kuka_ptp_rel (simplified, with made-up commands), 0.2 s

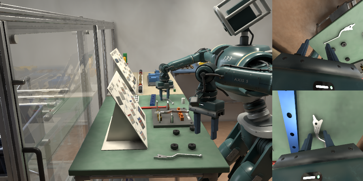R joints 89 89 -102 106 -94 77 90, 361 -473 13, 0 -1 -100, -95 -30 0, 38. L joints 74 97 -65 127 97 -96 -110, 297 403 134, -1 0 -100, 63 -77 0, 56. Torso joints 370. Base. Camera 505 1224 493, 3 -97 -24, -100 -2 -4

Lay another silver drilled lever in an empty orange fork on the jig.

R: GRIP(0.0)
